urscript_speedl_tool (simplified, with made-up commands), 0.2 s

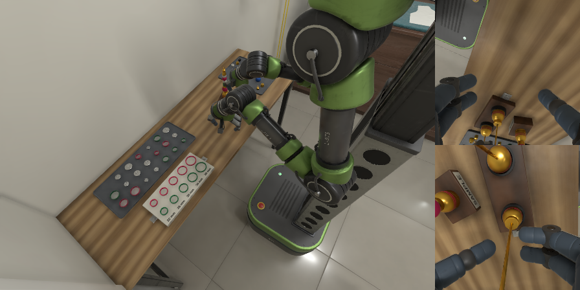R 30 706 738, -10 99 4, 72 10 -69, 23, tips 0 -21 129, 12 20 131, -12 20 131. L -20 694 574, 6 96 27, -97 0 24, 71, tips 0 45 145, 12 -43 146, -12 -43 147. Base. Camera 1629, -7 82 56, 100 8 0

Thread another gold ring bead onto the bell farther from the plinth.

right: speedl(in_tool([-0.001, -0.027, -0.204, 0.00, 0.00, 0.00]), a=5)
right: rq_move(208)
right: set_thumb([0.000, 0.000, 0.000])
right: set_index([0.000, 0.000, 0.000])
right: set_middle([0.000, 0.000, 0.000])
left: speedl(in_tool([0.000, 0.000, 0.000, 0.00, 0.00, 0.00]), a=5)
left: rq_move(110)
left: set_thumb([0.000, 0.000, 0.000])
left: set_index([0.000, 0.000, 0.000])
left: set_middle([0.000, 0.000, 0.000])
set_base([0.000, 0.000, 0.00])
